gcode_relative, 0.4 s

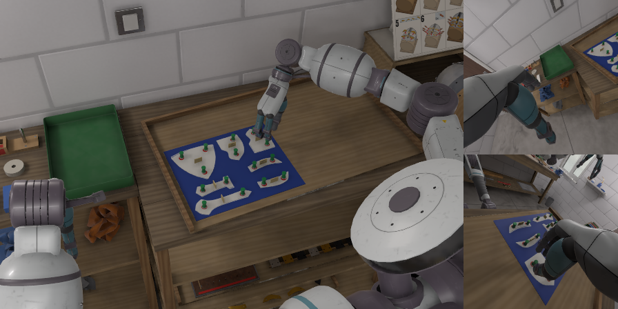R 832 -120 75, -2 3 -100, -45 89 4, 30, tips 21 33 153, 34 83 155, 9 84 155. L 562 563 309, 0 0 -100, -100 0 0, 119, tips 21 14 152, 30 -130 154, 6 -130 154. Base. Camera -179 544 1221, 61 -32 -72, -45 -89 1

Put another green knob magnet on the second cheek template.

T1 G91 G1 X-6.5 Y-47.1 Z54.6 A-0.2 B-0.1 C-10.8 S30.5
